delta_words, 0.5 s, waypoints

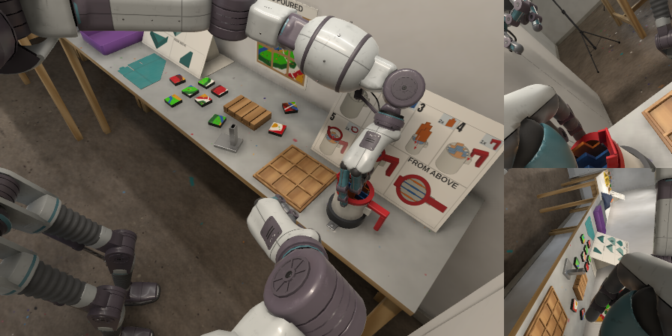R 80 511 303, 47 70 53, -69 -8 72, 25, tips 21 26 153, 22 90 155, 9 55 93. L 258 634 477, 12 99 -12, 68 1 74, 60, tips 22 -2 154, 21 -110 155, 9 -54 83. Base. Camera 746, 0 76 65, 100 0 0

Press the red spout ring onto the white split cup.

R right 0t501501500i500500500m500500500 L up 9 away 1 tipaway 0 open 9t500507500i500491500m500500504 B500500500
